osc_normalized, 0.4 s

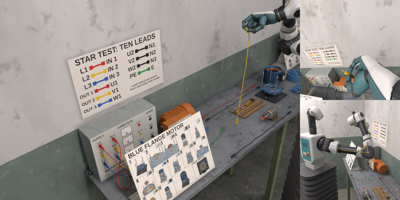R 394 -261 584, 62 48 -62, 69 -71 13, 0, tips 20 36 107, 21 55 109, 7 45 63, -10 43 55, -22 42 50. Base. Camera 474 1017 1004, 26 -81 -52, -96 -25 -9

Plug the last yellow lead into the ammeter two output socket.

[-0.001, 0.006, -0.013, 0.004, 0.009, 0.000, 1.00, 0.000, 0.000, 0.000, 0.000, 0.000, 0.000, 0.000, 0.000, 0.000, 0.000, 0.000, 0.000, 0.000, 0.000, 0.000, 0.000, 0.000, 0.000]
